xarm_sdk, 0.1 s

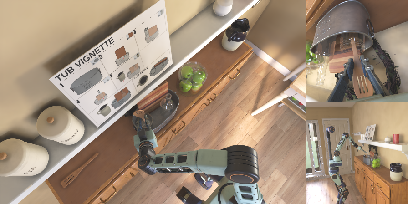R 616 58 194, 68 -48 -56, 46 87 -20, 23. Base. Camera 383 212 1154, 26 -25 -93, -70 -72 0
arm.set_servo_cartesian([615.9, 58.4, 193.9, -160.4, 53.9, 168.1])
arm.set_gripper_position(143)
base.move(0.0, 0.0, 0.0)

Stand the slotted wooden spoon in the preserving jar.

arm.set_servo_cartesian([622.9, 65.6, 181.9, -156.1, 51.5, 171.6])
arm.set_gripper_position(0)
